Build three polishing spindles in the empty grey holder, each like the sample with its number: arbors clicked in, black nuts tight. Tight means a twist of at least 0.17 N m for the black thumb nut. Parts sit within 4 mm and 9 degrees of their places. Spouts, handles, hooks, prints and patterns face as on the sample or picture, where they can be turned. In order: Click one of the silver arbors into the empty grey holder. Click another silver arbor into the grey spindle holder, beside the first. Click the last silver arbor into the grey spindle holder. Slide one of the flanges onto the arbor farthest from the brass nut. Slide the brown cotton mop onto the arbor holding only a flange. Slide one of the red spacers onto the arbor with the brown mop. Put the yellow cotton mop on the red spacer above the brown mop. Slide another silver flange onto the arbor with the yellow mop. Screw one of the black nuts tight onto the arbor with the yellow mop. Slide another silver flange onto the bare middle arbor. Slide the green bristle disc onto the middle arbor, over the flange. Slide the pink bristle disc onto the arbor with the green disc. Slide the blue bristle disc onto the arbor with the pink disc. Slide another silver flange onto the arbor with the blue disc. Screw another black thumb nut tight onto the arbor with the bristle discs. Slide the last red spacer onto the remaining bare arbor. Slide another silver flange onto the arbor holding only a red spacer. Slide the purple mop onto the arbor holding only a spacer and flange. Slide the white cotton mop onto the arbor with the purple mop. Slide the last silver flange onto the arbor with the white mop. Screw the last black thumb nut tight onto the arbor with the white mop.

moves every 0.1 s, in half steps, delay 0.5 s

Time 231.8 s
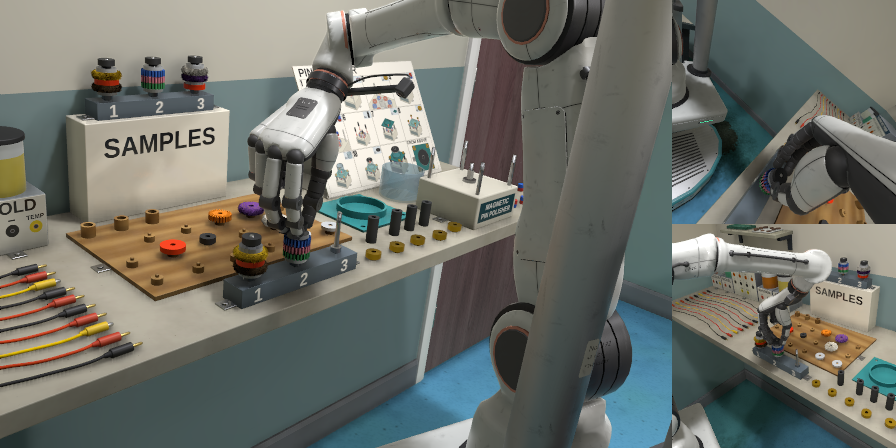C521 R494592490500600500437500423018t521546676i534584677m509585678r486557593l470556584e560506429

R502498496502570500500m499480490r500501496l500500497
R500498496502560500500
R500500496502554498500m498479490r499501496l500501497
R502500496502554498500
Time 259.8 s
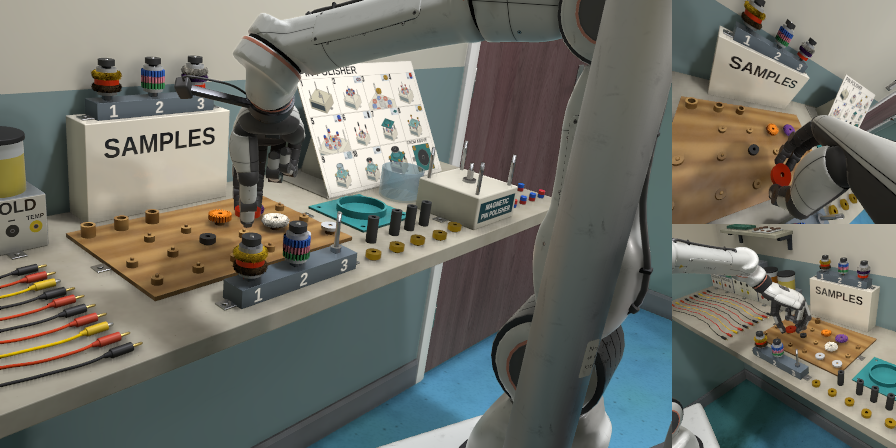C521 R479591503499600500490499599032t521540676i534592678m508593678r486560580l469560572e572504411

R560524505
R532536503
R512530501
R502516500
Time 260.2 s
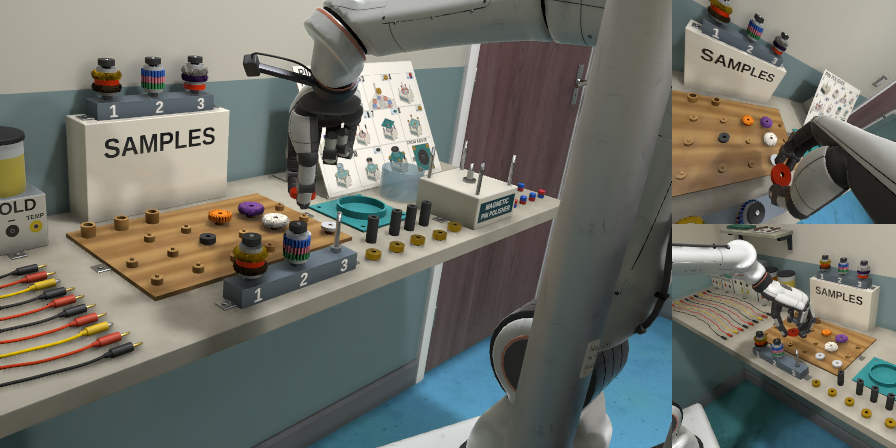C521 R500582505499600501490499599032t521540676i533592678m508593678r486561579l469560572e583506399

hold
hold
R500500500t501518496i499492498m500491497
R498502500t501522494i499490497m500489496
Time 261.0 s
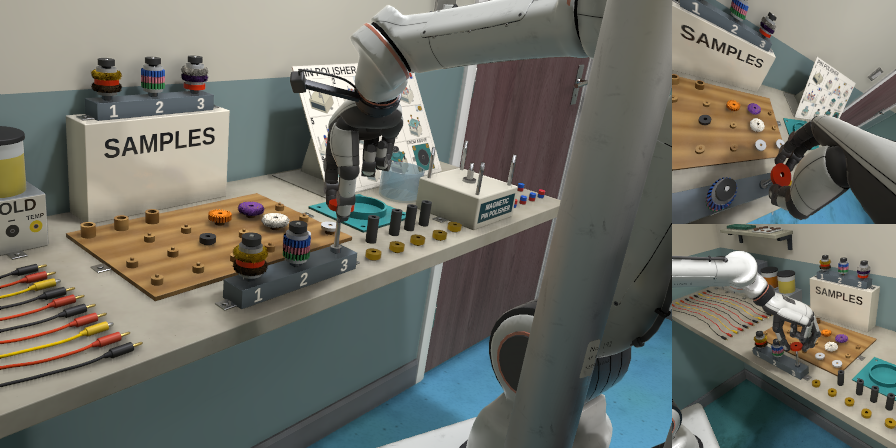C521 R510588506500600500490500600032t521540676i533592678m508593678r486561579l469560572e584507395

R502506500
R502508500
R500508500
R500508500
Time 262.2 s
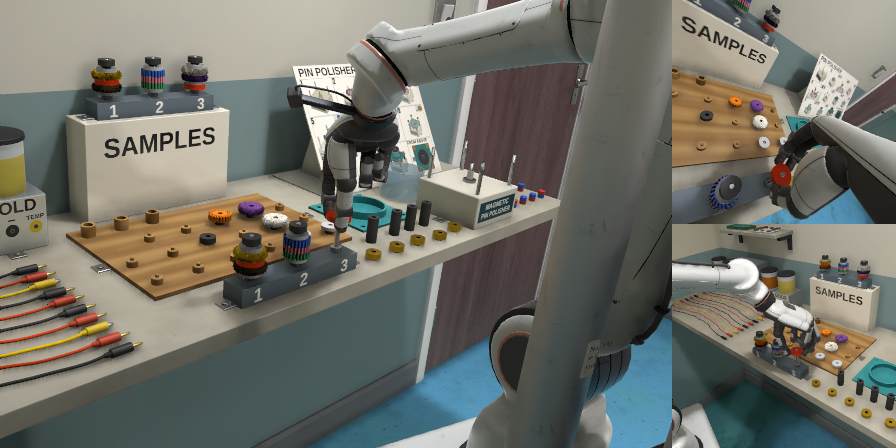C521 R510594506500600500490500600031t520540676i534592677m509593678r486561579l469560572e583507396

hold
hold
hold
hold
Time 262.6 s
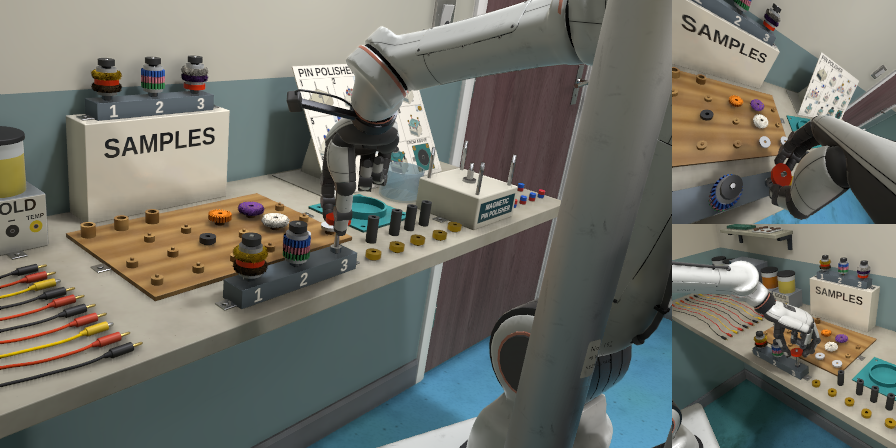C521 R510595506500600500490500600031t520540676i534592677m509593678r486561579l469560572e583507397

R502500500t504522494
R502502500
R502504500
R502508498
R502510498
R502510500
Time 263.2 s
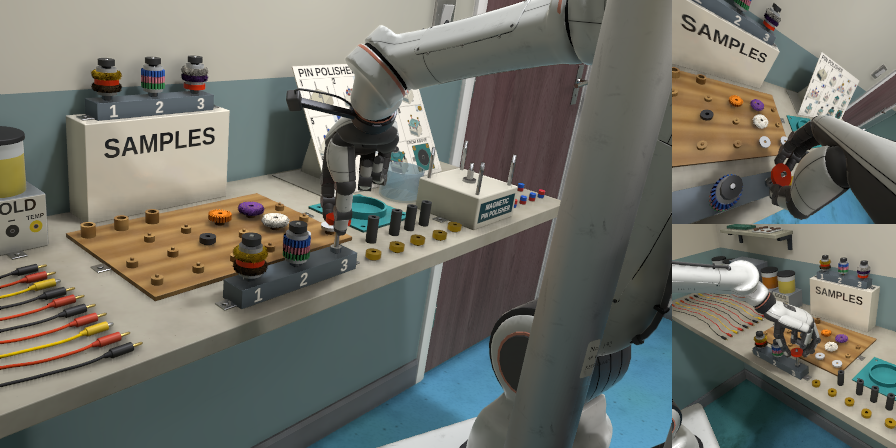C521 R510594506500600500490500600031t520540676i534592677m509593678r486561579l469560572e583507396

R502510500
R500512500
R500512500
R502510500
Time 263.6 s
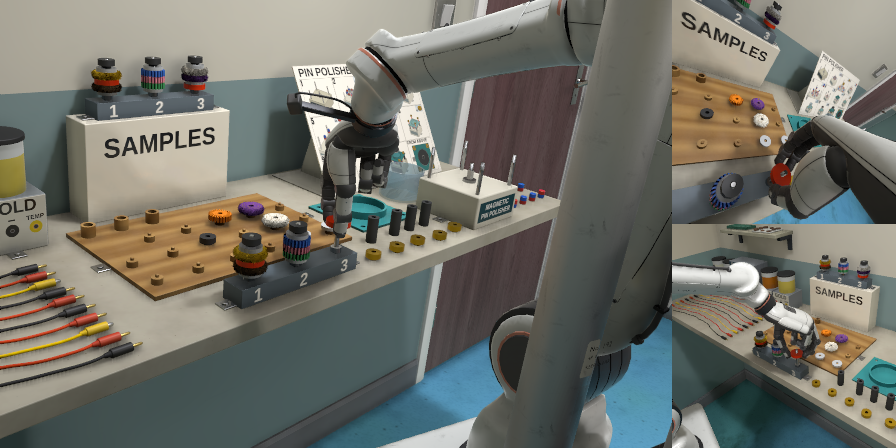C521 R510596506500600500490500600031t521540677i534592677m509593678r486561579l469560572e583507397

R502510500
R500510500
R500510500
R502510500
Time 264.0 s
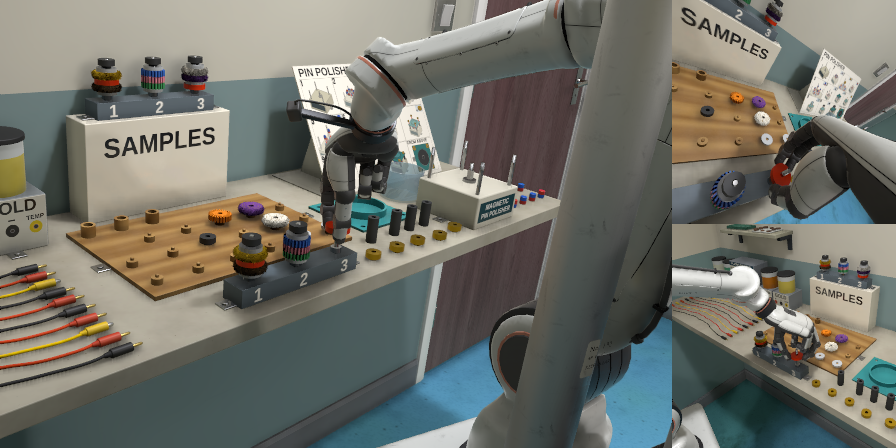C521 R510598506500600500490500600031t522540677i534592677m509593678r486561579l469560572e582507397

R502512498
R502512500
R500510500
R500508500
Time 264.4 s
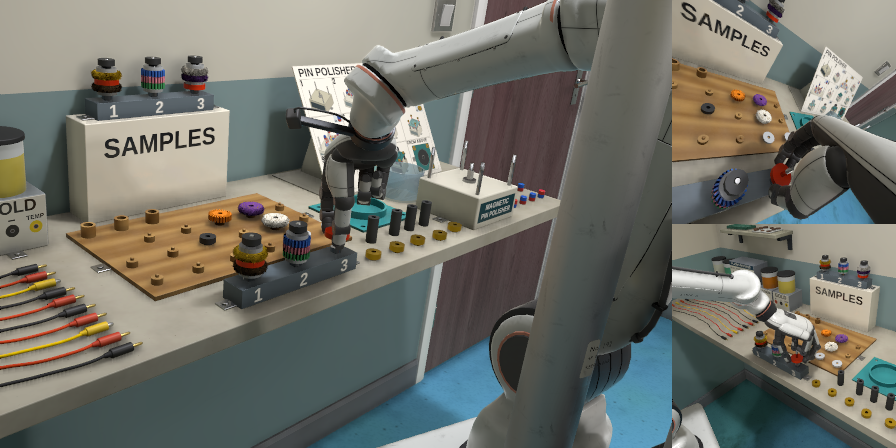C521 R510601506500600500490500600031t522540677i534592677m509593678r486561579l469560572e582506398

R500506500
R502504500
hold
hold
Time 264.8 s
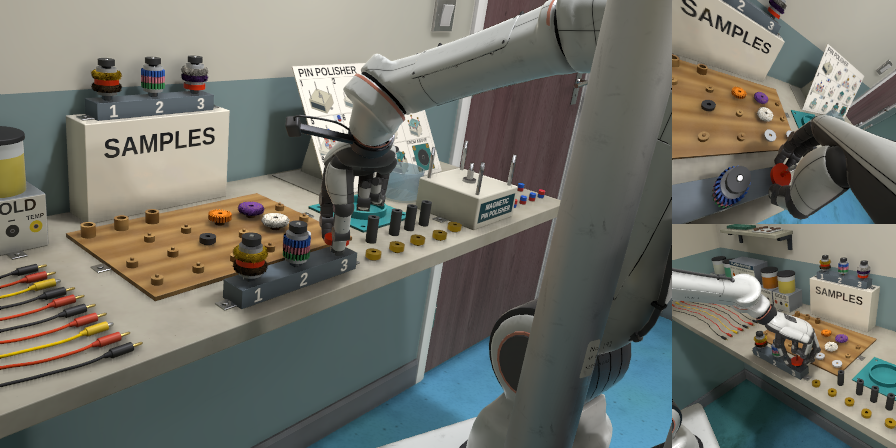C521 R510603506500600500490500600031t522540677i534592677m509593678r486561579l469560572e581506398

Rt501520495i498491498m500490497
R500498500t500509498i499496499m500495498
R500496500t500499500i501500500m500500499
R500494500i500501500m500501500
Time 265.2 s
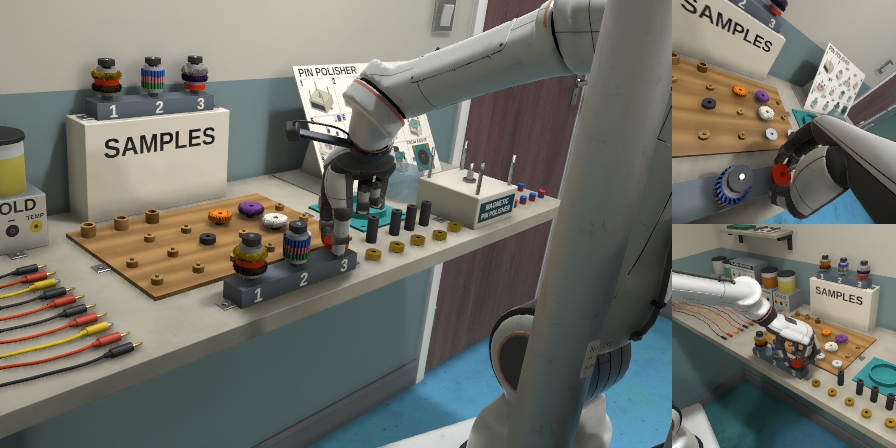C521 R510604506500600500490500600031t522540677i534592677m509593678r486561579l469560572e581506399

R502488500t500499500i500502500m500502500
R502478498t500499500i500502500m500502500
R502456500t500497500i500504500m500503500
R500436502t500497500m500503500
R499426508500496500500i500502500r500499502l500499502
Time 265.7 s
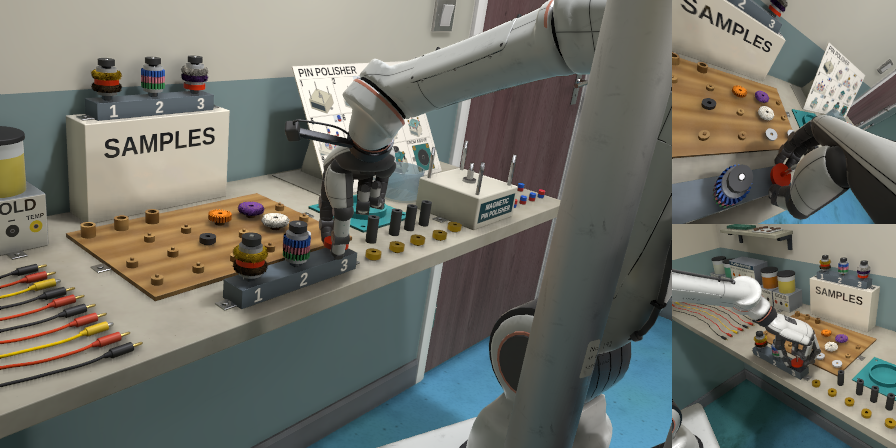C521 R510604506500600500490500600034t521538677i535593678m509594678r486561579l469560572e581506399

R498426518498492500500r500500505
R499454540498482500500r500498505l501497507
R496484564500472500500i499501500r500497509l501498504
R496516574500468500500l501498508
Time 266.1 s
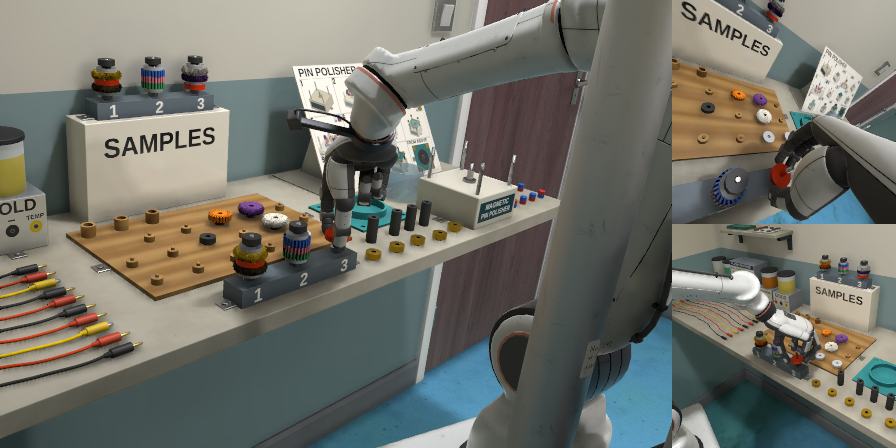C521 R510597506500600501490499600039t521536677i534596678m509597678r486561579l469560572e583507396

R497536576500468500500r499501505
R497546578502466502500r500500503l501499505
R497548576502466502500r500500503
R498544568502470502500r500499502l500500502
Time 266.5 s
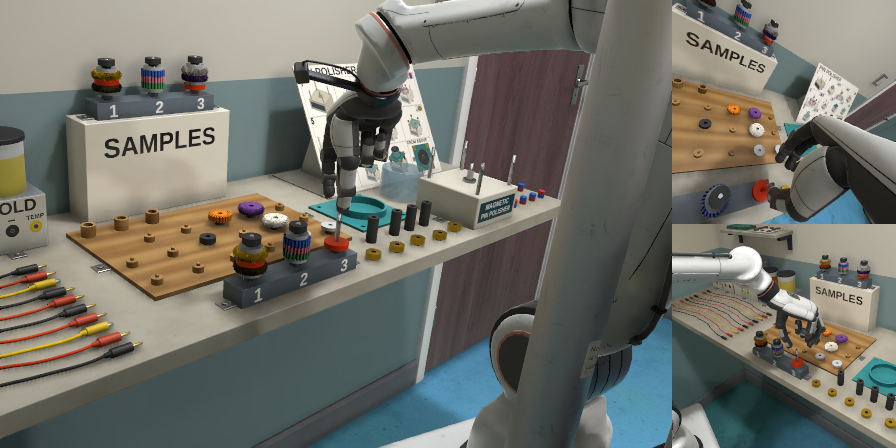C521 R509585512500600500480500598042t521535677i534597678m509598678r486559585l469557577e579506398

R499542562504474502500l500500501
R501534538504486502500
R501528514502494502500
R502514500
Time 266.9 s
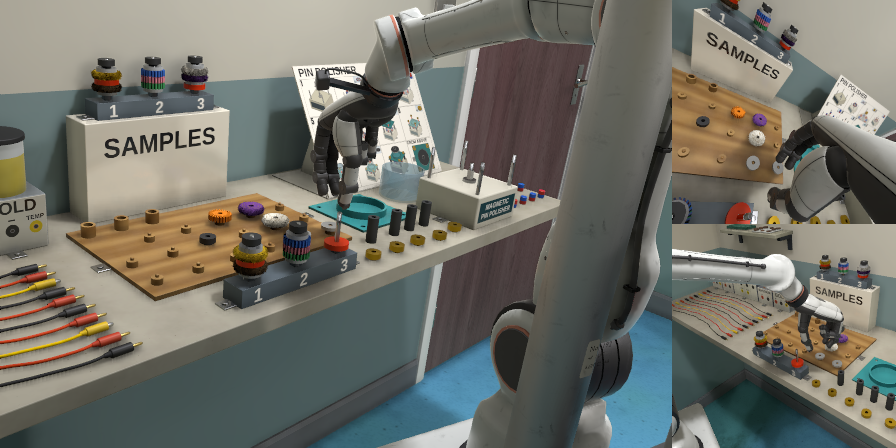C521 R508592528501600499456501590043t521535677i533598678m509598678r486558592l470555583e569504413

R502506498
hold
hold
R500506498t500503500i500498500m500497500
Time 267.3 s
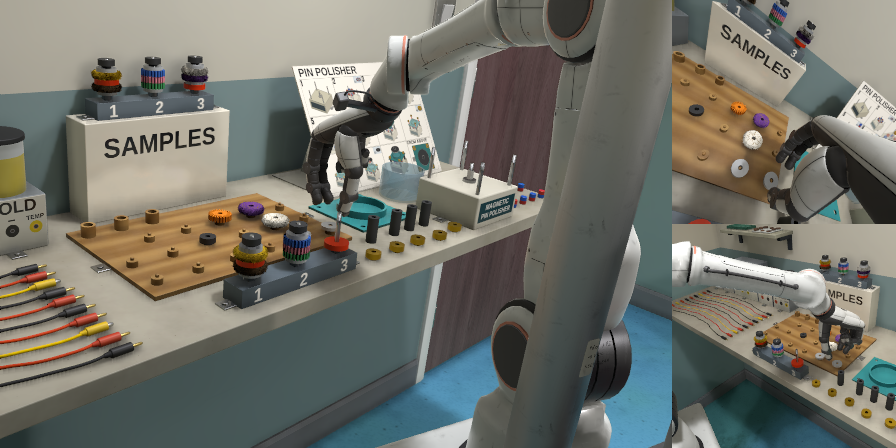C521 R508600540501600500442501581043t521535677i533598678m509598678r486558593l470555585e565505424

R500516500t500504499i500499500m500498499
R500528500t501511498i500496499m500495498r500500497l501501498
R500532498t500501500i501500500m500499500r500499500l501500500
R500528498t500506499i500497500m500497500r500500499l500500499
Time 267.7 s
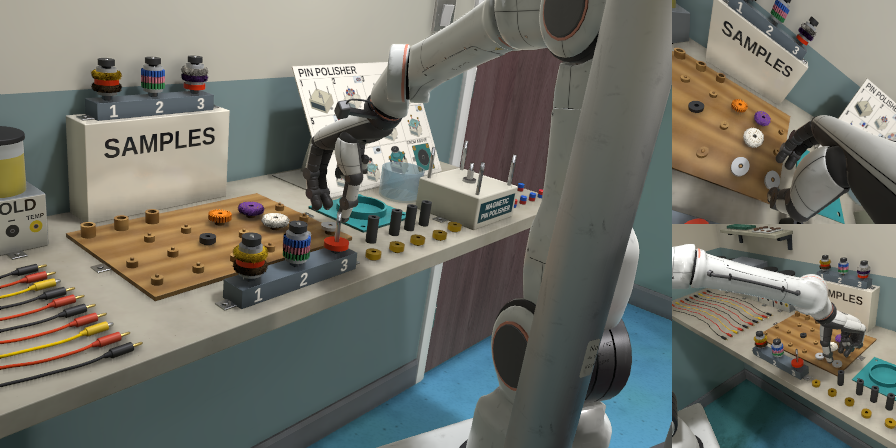C521 R508602540500600500442500581043t521535677i533598678m509598678r486558593l470555585e565505424

R500520498t499495501i500500501m500501501r500500502l500500501
R502510498t500496501
hold
hold
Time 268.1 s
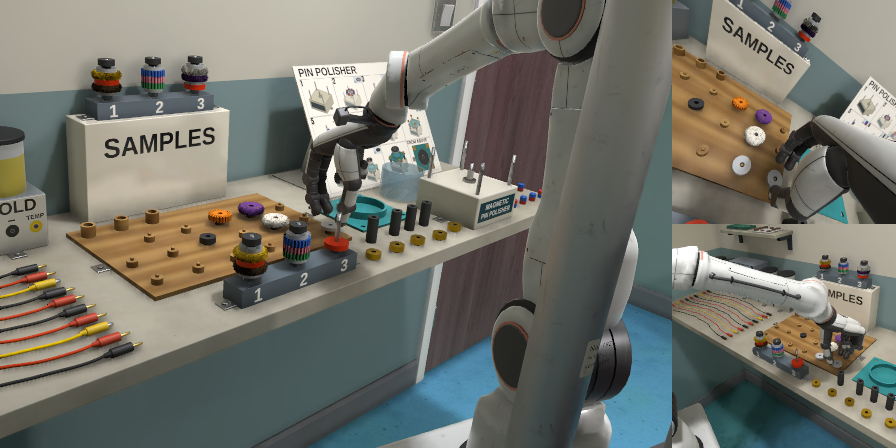C521 R508606540500600500442500581032t522542676i533596677m509595677r486558592l470556584e565505425

hold
hold
Rt500506500i500494500m500495500
hold
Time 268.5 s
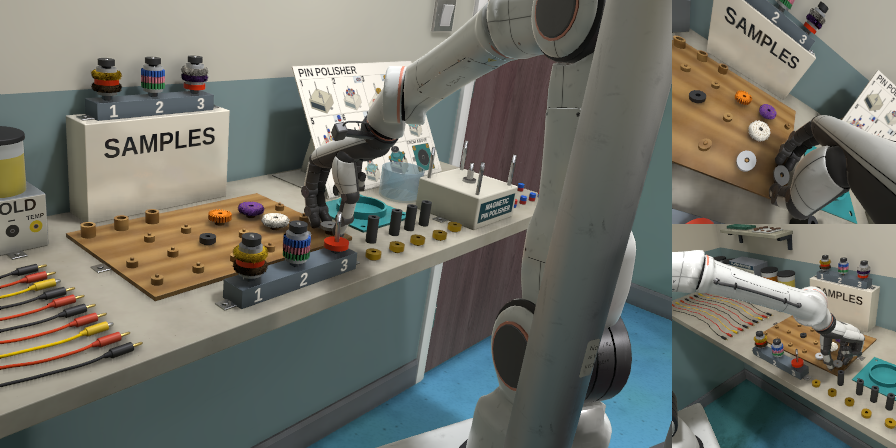C521 R508610540500600500442500581036t521538677i534595678m509595678r486557594l470556584e564506426

Rt500506500i500494500m500495500
Rt500500499i500494500m501500500
Rt500502499i500498499m500499499
Rt500508498i499497499m500497499r500500498l501500499
Rt501514497i499496498m499494498r500500496l501500496
Rt501512498m500495499r500500496
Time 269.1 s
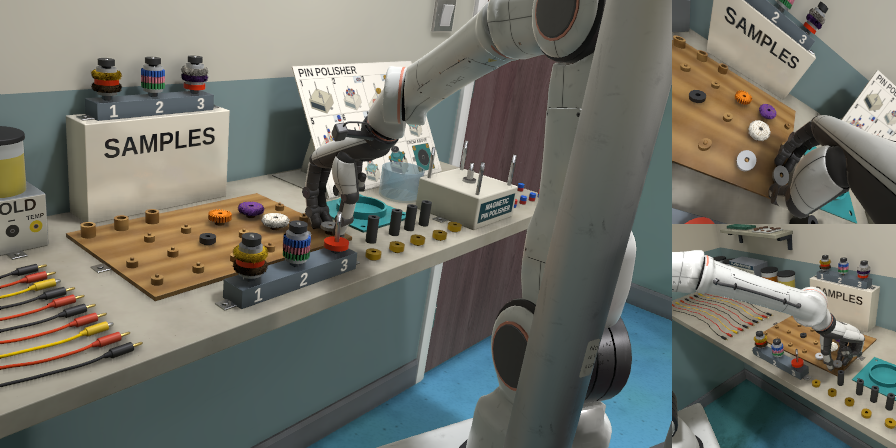C521 R508610540500600500442500581028t522542677i534591678m509591678r486557594l470556584e564506426

R500494500r500500496l501501496
R500484500i499494498m500495498r500500496l501501496
R502466496t501511497r500501496
R503444490r500501496l500501497
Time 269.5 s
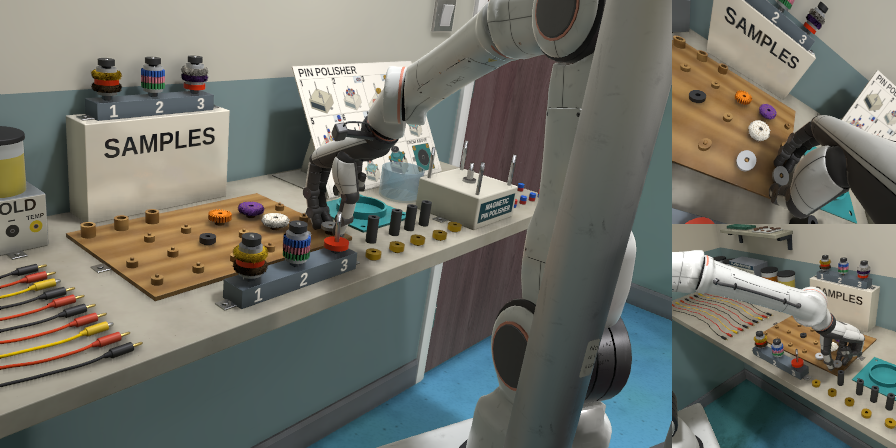C521 R508610540500600500442500581026t521542676i534589678m509591678r486557593l470556584e564506426

R504434474r500501496l500501497
R504436452t502513497m500494498r500501496l500501497
R506444432t502514496i499493498r500501496l500501497
R507450420t502515496m500493497r499501497
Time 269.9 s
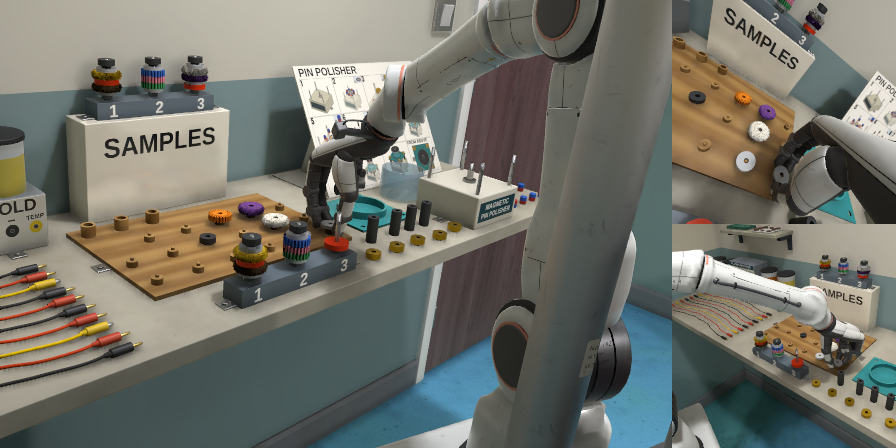C521 R508608540500600500442500581025t521543677i534589678m509590678r486557587l470557578e565505425

R508458414r499502498l500501498
R509458415t502514496
R509470420r500502499
R506492432
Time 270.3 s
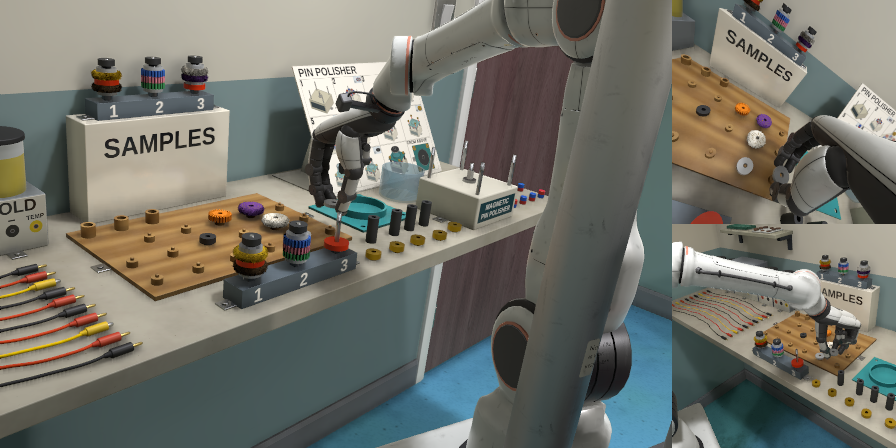C521 R508595532500600501442499581025t521543677i534589678m509590678r486558582l470558574e569504412

R502512454
R502520480
R500518496
hold
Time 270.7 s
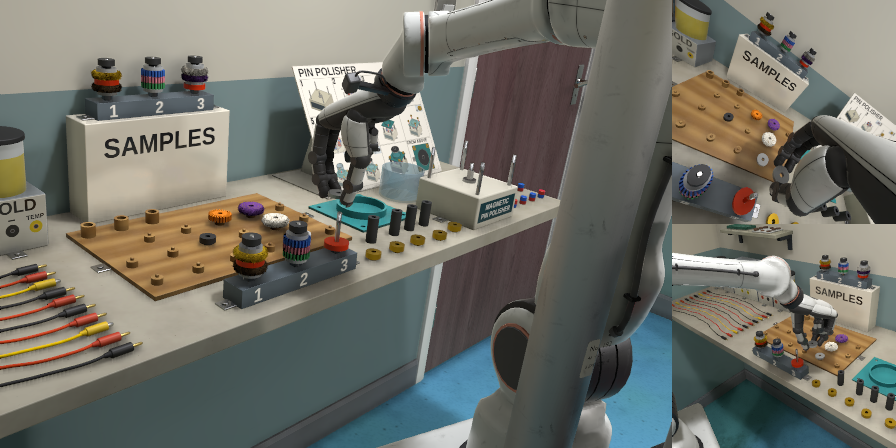C521 R510585514499600502442498581025t521544676i534589678m509590677r486560580l469559572e578506395

hold
hold
R502502498t502520494i498490497m499491497
R502506498t502521493m499490496
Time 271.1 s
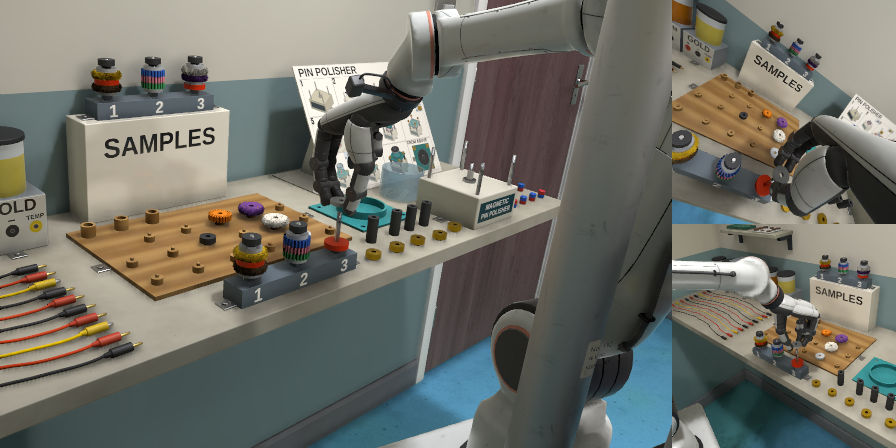C521 R510587506500600501442499581025t522544676i534589678m509590677r486561579l469559572e581508391

R502508500t502522493i498489497
R500508500m500489496
R500506500
R500506500
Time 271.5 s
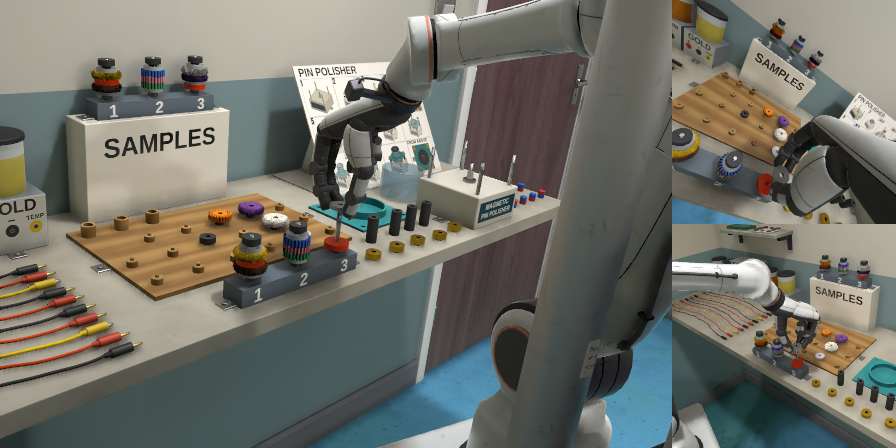C521 R510588506500600500442500581025t522544676i534589678m509590677r486561579l469559572e580508391

R502506500
R502508500
R502508500
R500510500
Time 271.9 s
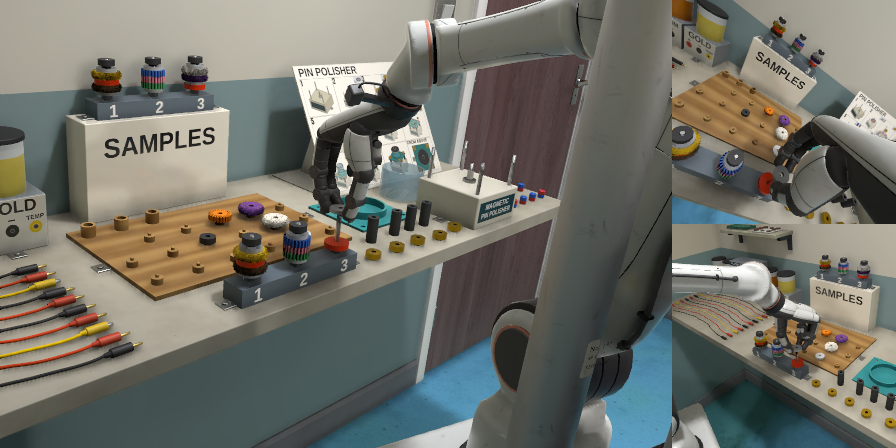C521 R510590506500600500442500581024t521545676i534589678m509590677r486561579l469559572e580507392

R500510500
R500510500
R502510500
R502510498
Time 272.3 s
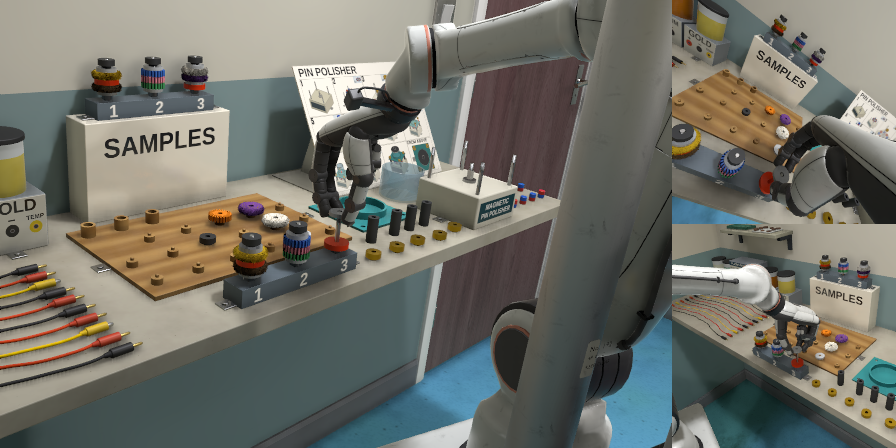C521 R510592506500600500442500581024t521545676i534589678m509590677r486561579l469559572e580507392

R502510498
R500510500
R500510500
R500510500
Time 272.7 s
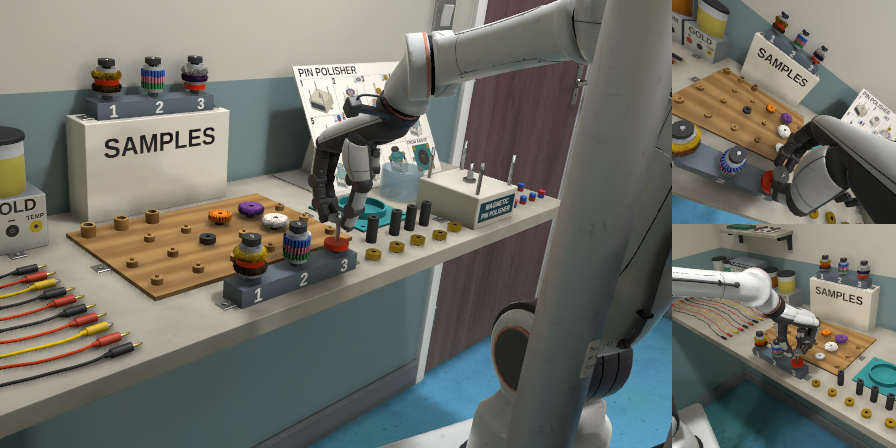C521 R510594506500600500442500581024t521545676i534589678m509590677r486561579l469559572e580507393

R502510500
R502510500
R502508500
R500508500
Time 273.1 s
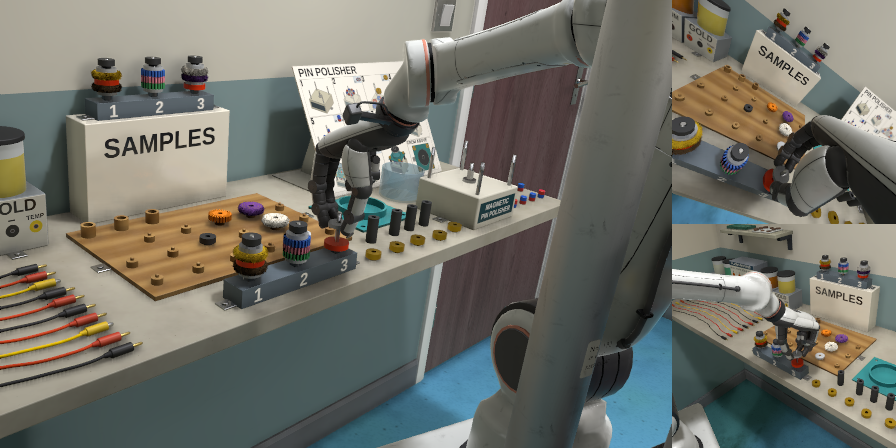C521 R510596506500600500442500581024t521545676i534589678m509590677r486561579l469559572e580507393

R500510500
R500510500
R502506500
hold
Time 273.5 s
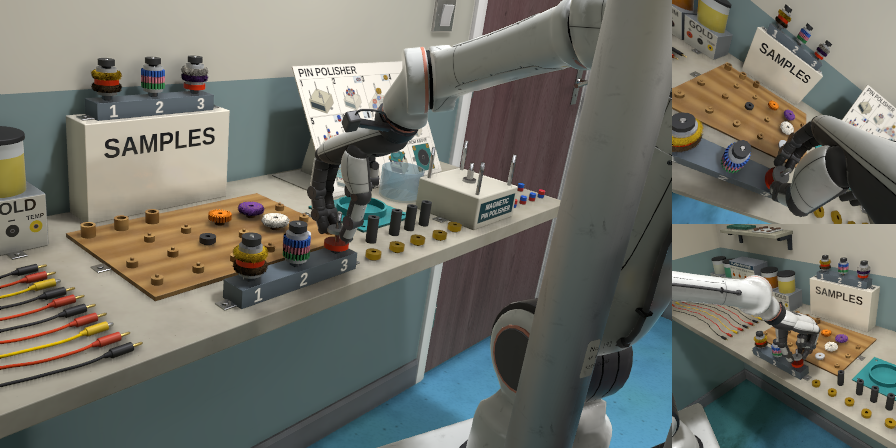C521 R510599506500600500442500581024t521545676i534589678m509590677r486561579l469559572e579507394

hold
Rt502516496i498491498m500492497
R500500500t501505499i499497499m500497499
R500498500t500499500i500501500m500501500
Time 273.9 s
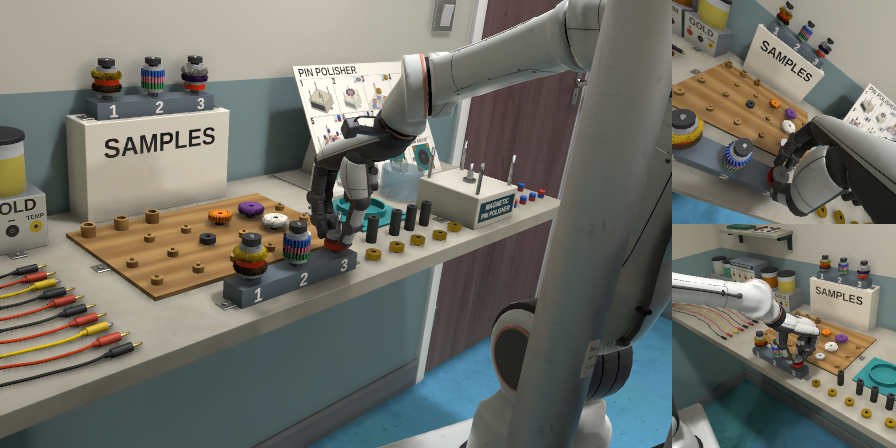C521 R510601506500600500442500581024t521544676i534589678m509590677r486561579l469559572e579507394

R502496500
R502488500t500499500i500502500m500502500
R500476500t500499500i500502500m500502500
R500450500t500495500i500507500m500506500r500499502l500499502
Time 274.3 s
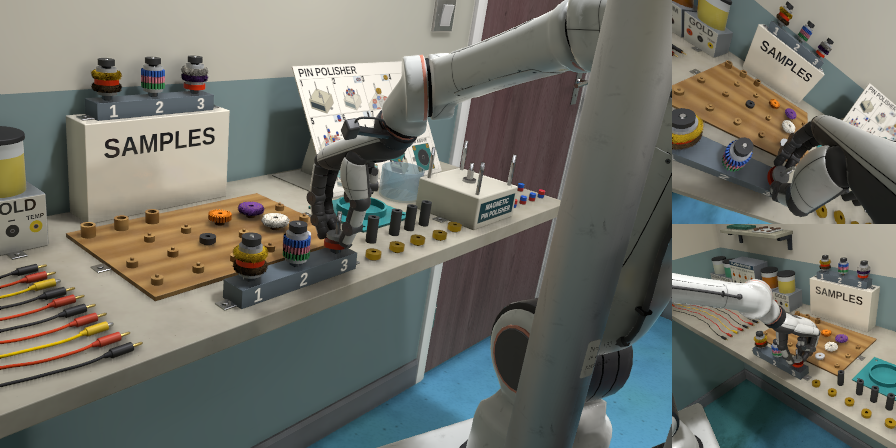C521 R510601506500600500442500581024t522544676i534589678m509590677r486561579l469559572e579507394

R496430504500502500500t500489500i500511500m500511500r500496505
R482426523500508500500m500508500r500497508l501497507
R466442541500516500500r500499506l501498505
R449474558498522500500r500500504l502497505
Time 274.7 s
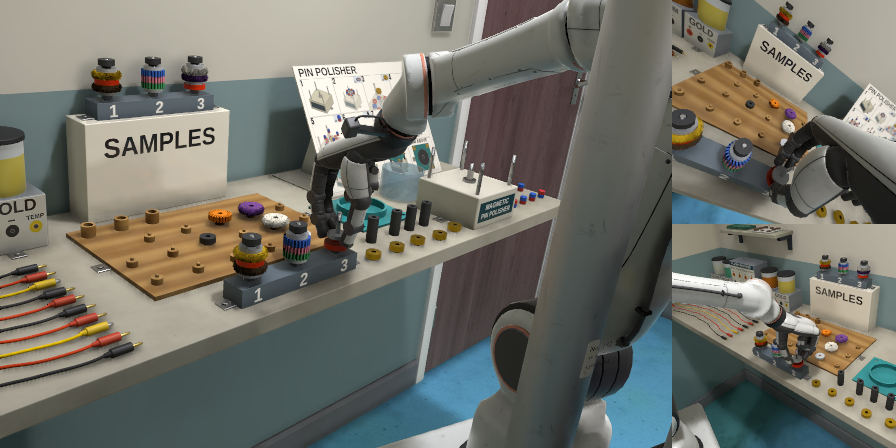C521 R510599506500600500442500581029t521542677i534591678m509592677r486561579l469559572e579507393

R438506569500526500500r500500503l501498504
R433528574500528500500r500500503
R433534574502530500500r500500503l500500503
R433534572502528500500r500500503
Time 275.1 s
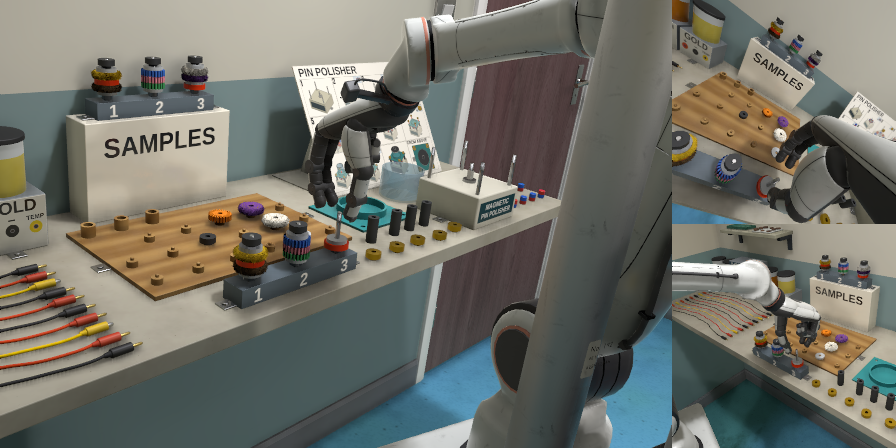C521 R507585509499600501445499584049t521532677i534602678m509602677r486557586l469557577e579506396

R433534572504528500500r500500503l500501502
R435534573504528500500
R436534571504528500500
R440532569504528502500
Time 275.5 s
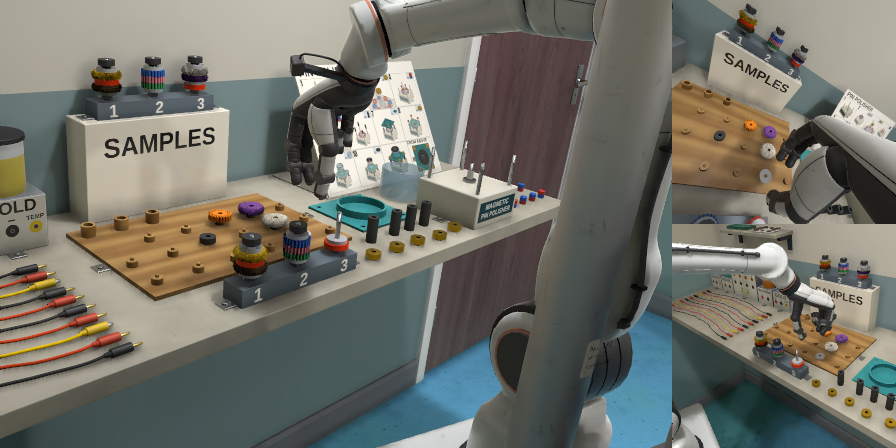C521 R494586524500600499463501593051t521530677i534602678m509602677r486557590l470554582e568504415

R449530558502522502500
R467526537502514500500
R486524517504506500500
R498512504
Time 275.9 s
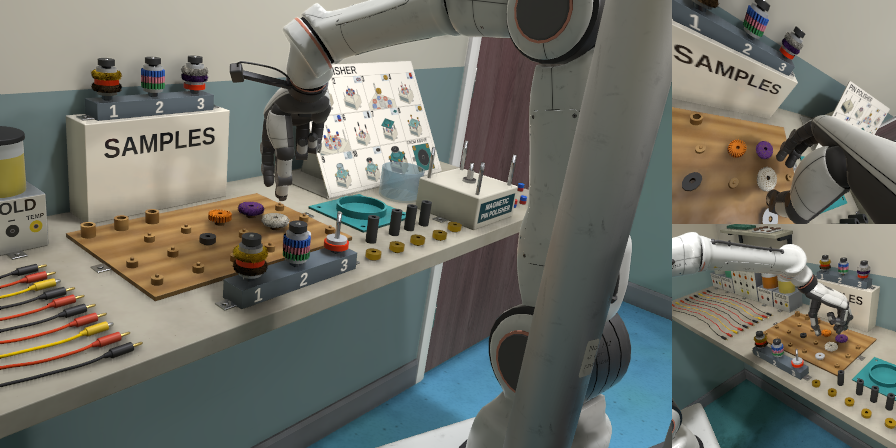C521 R480594540500600499484501599051t521530677i534602678m509602677r486557594l470555584e552509433

R502504498
hold
hold
R504508500
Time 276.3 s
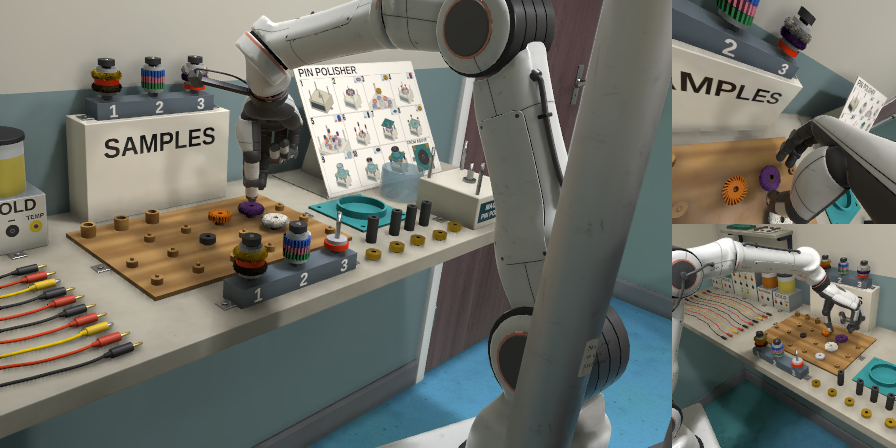C521 R470600551501600499499501600051t521530677i534602678m509602677r486557594l470555584e542514442

R504516500
R504526498
R502528498
R502524498
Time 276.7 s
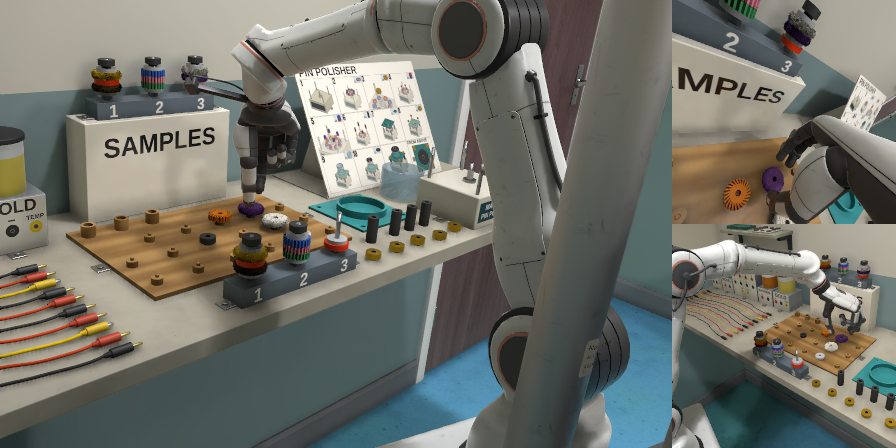C521 R470601551500600501499499600051t521530677i534602678m509602677r486557594l470555584e543514442

R502518498
R502508500
hold
hold
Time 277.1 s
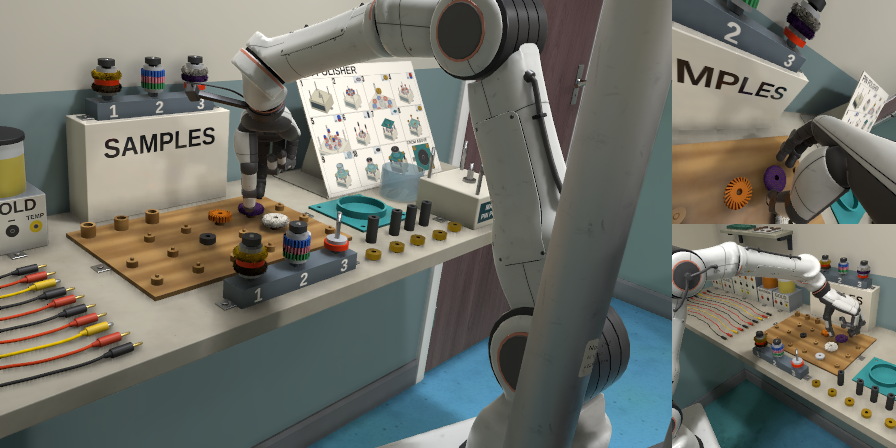C521 R470606551500600500499500600051t521530677i534602678m509602677r486557594l470555584e542515443

R502498498
hold
hold
hold
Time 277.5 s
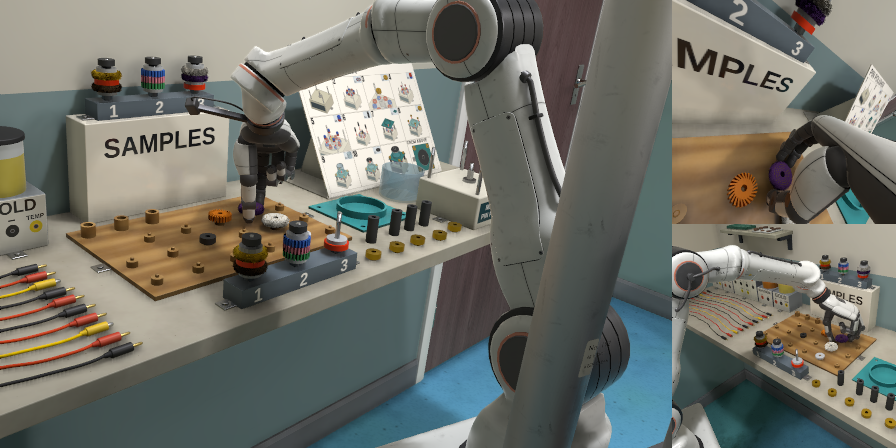C521 R470609551500600501499499600051t521530677i534602678m509602677r486557594l470555584e541515444

R502496498
hold
R502498498
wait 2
Rt500505500i500494500m500496500
hold
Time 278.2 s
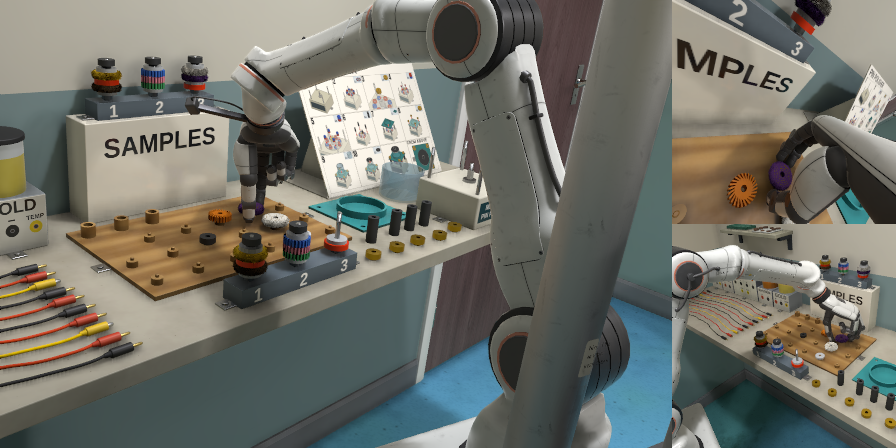C521 R470609551500600501499499600051t521530677i534602678m509602677r486557594l470555584e541515444

Rt500505500i500494500m500496500
Rt500499500i500494500m500496500
Ri500499500m500496500
Rt500503499i500498499m499500500
Rt501510498i499496498m500499499r500500497l501501498
Rt501516497i499493498m500496498r500500496l501501496
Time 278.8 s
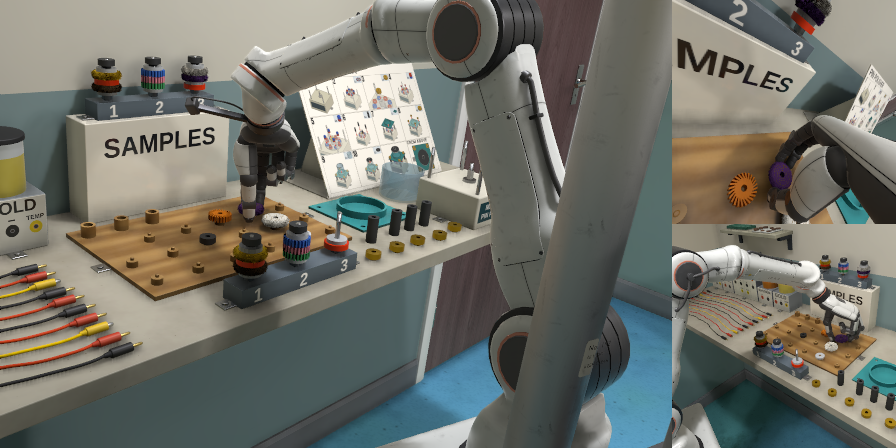C521 R470609551500600501499499600042t521534677i534597678m509599678r486557594l470555584e541515444

R502490498t501516497i499492498m500494498r500500496
R502478498t501514497r500500496l501501496
R509462491r500500496l501501497
R522448476r500500496l500501497
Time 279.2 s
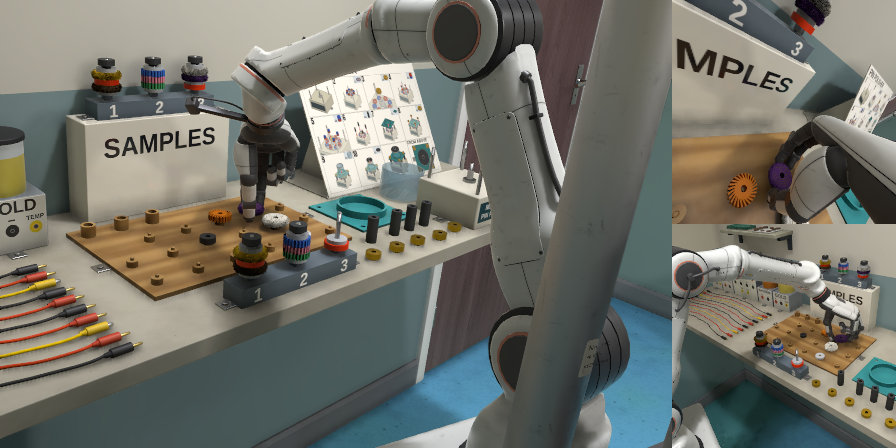C521 R470609551500600501499499600041t521534676i534596678m509597678r486557593l470556584e541515444

R542444455r499501496l500500497
R558456439r499501496l500501497
R569468428
R571472424r500501496l500501497
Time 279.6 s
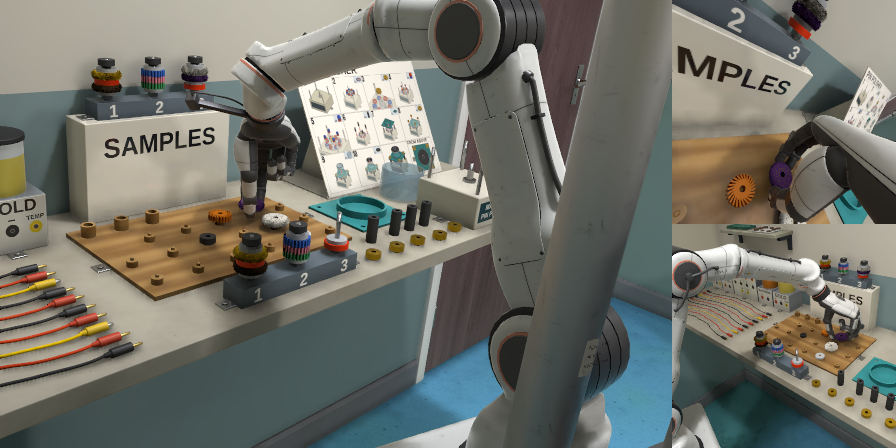C521 R471605550500600501499499600039t521536676i534596678m509597677r486557588l471557579e543514442

R571472422
R571474422
R571472422r499502499l500501499
R571472424
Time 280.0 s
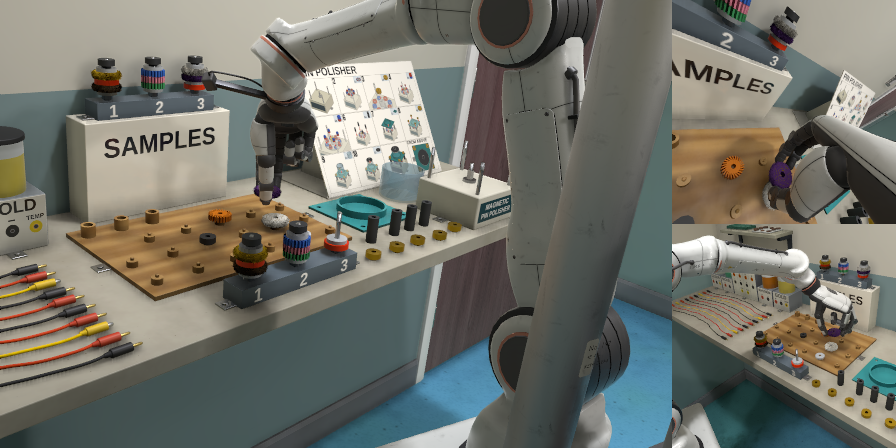C521 R482596538499600501499499600039t521536676i534596678m509597677r486558583l470558575e554507429

R569474428
R564476431
R547488448
R525508472
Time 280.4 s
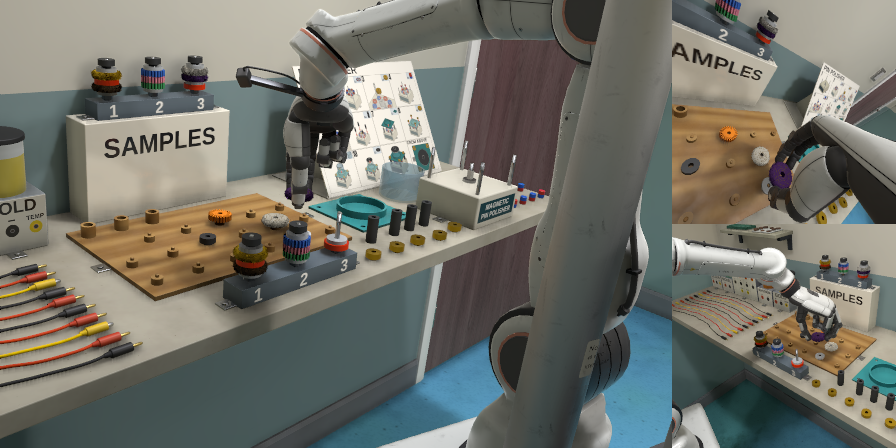C521 R496590521499600502499498600039t521536676i534596678m509597677r486559580l469559573e570504412

R509516491
R502510500
hold
R502500500
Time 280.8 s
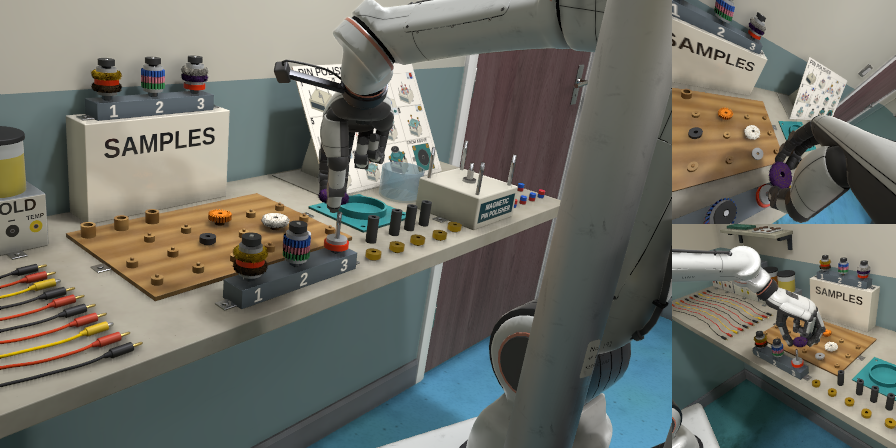C521 R509585507499600502499498600039t521536676i534596678m509597677r485560580l469560572e584507397

hold
R500500500t502519496i498489498m500491497r500501499
R498504502t502521495i498488497
R498508502m500490497
